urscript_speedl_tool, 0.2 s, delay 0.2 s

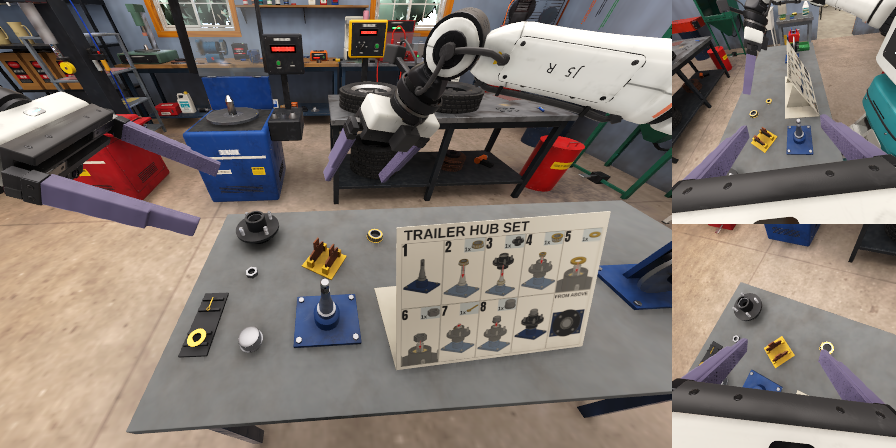R 48 245 429, -37 87 33, 90 25 36, 128. L -186 172 258, 80 57 16, 20 0 -98, 128. Base. Camera 1335, 0 67 74, 100 0 0

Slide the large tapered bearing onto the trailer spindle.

speedl(in_tool([0.033, 0.122, -0.005, -0.40, 0.06, 0.08]), a=5) # right
rq_move(0) # right
speedl(in_tool([0.000, 0.000, 0.000, 0.00, 0.00, 0.00]), a=5) # left
rq_move(0) # left
set_base([0.000, 0.000, 0.00])
